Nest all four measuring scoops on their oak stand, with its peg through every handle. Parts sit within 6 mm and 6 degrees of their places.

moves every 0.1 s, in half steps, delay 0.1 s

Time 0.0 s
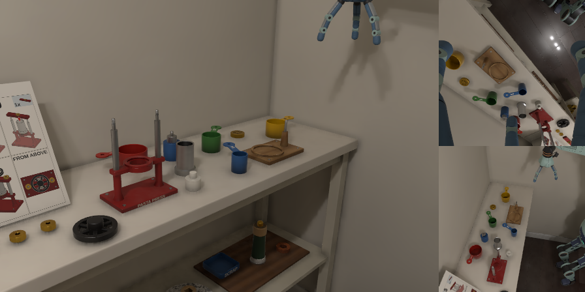C520 R591523538500600500457500410142t500418647i571541647m429541647e628464459

hold
B503502498
B512507493
B525513485
B536519478
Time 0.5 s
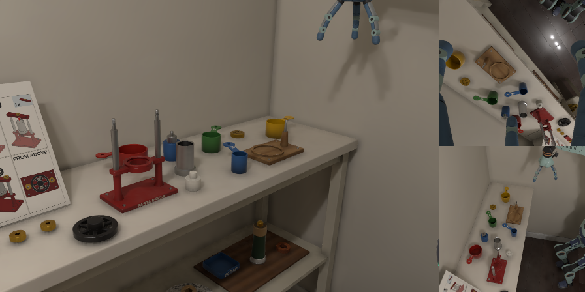C520 R589523538499600500455500411142t500418647i571541647m429541647e623464459

B545524473
B551528469
B554529467
B554528468
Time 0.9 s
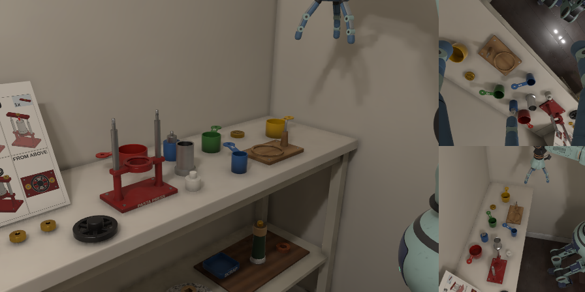C520 R572523542500600500447500415142t500418647i571541647m429541647e600464460

B551526470
B545524473
B536520477
B525514484
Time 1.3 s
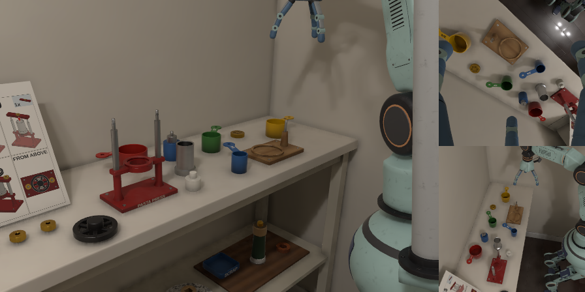C520 R559523546500600500441500419142t500418647i571541647m429541647e583464462

B513507492
hold
hold
hold
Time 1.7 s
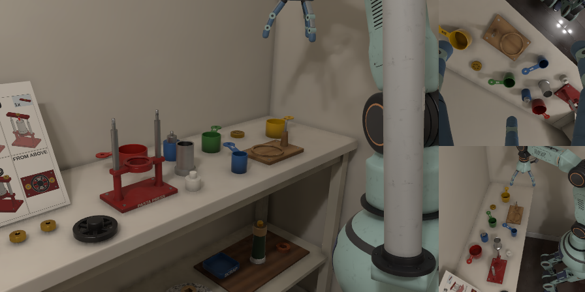C520 R556523548500600500439500421142t500418647i571541647m429541647e576464463

hold
hold
hold
hold
